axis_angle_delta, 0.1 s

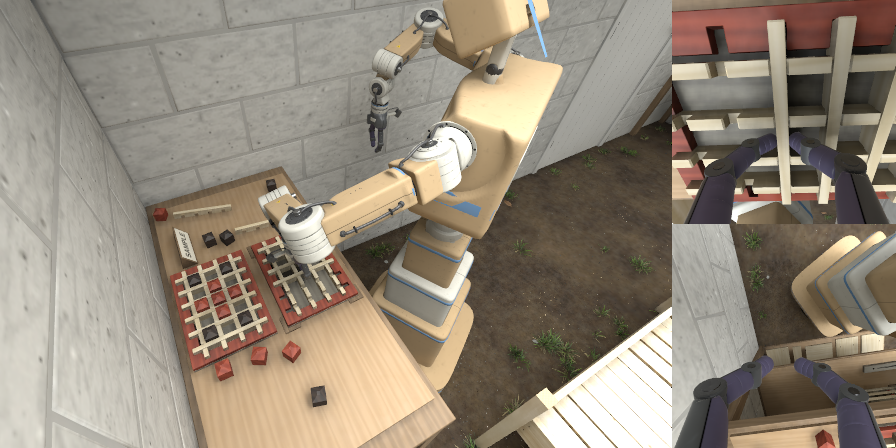R 360 -136 980, 0 0 -100, -76 65 0, 20, tips 0 -19 146, 0 18 147. L 304 396 843, -8 -11 -99, 87 -48 -1, 10, tips 0 13 146, 0 -14 147. Base. Camera -111 870 1718, 37 -58 -73, -84 -55 1

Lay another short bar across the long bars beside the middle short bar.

right position: 0.0 0.0 0.0; gripper: 2.1; thumb: 0.0 0.0 0.0; index: 0.0 0.0 0.0
left position: 0.0 0.0 0.0; gripper: 3.5; thumb: 0.0 1.8 0.0; index: 0.0 -1.7 0.0
base: 0.0 0.0 0.0
